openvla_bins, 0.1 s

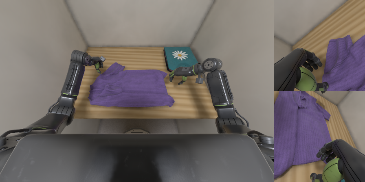R 268 -65 634, 1 50 86, -85 -46 27, 42, tips 15 18 125, 21 76 125, 4 75 125, -13 76 121, -28 78 109. L -274 -165 688, 0 50 87, 2 87 -50, 42, tips 15 -18 125, 21 -75 125, 4 -75 125, -13 -76 122, -28 -78 109. Base. Head 0 60. Camera 647, 0 -50 -87

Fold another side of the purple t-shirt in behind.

128 123 131 128 129 130 111 128 128 128 128 128 128 128 128 128 128 128 128 128 128 128 133 123 131 129 129 129 111 128 128 127 128 128 128 128 128 128 128 128 128 128 128 128 128 128 128 128 128
